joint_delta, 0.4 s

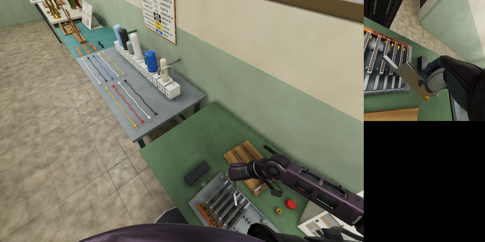R joints 3 67 -41 119 73 -49 -68, 301 -209 172, 20 -10 -97, -12 98 -13, 5, tips 13 33 103, 18 50 104, 3 49 103, -9 34 55, -18 32 50. Torso joints 903. Base. Camera 124 1 796, 59 4 -80, 6 -100 0

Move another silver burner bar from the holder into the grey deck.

R574423380565464305298495t502510496i500495499m500496498r500500500l501500500 B500500500
